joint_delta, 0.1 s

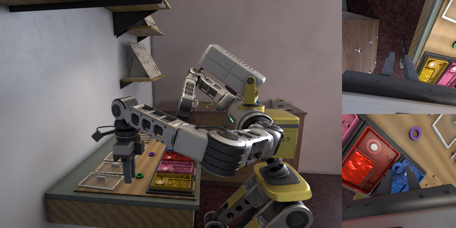R joints 128 32 -119 130 -87 71 41, 369 -124 75, 30 -10 -95, 73 -62 30, 31. L joints 107 56 -91 88 -81 103 29, 469 323 142, 0 0 -100, -7 -100 0, 22. Torso joints 276. Base. Camera 296 911 479, 8 -97 -24, -100 -8 -2

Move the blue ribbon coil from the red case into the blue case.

R505528486497512503592499 L500500500500500501500500 B500500500
